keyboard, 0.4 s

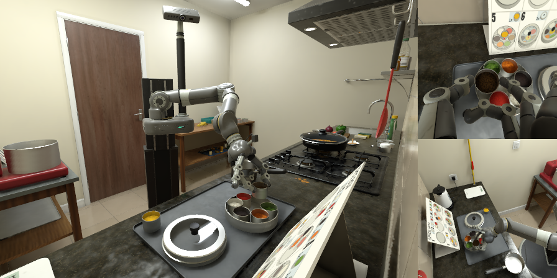R 178 315 668, 40 71 -59, -82 -2 -58, 51, tips 0 -39 176, 30 126 155, 0 35 179, -30 -25 119. Camera 419, 0 22 98, 100 0 0

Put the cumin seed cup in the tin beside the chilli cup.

> d1 f20 x15
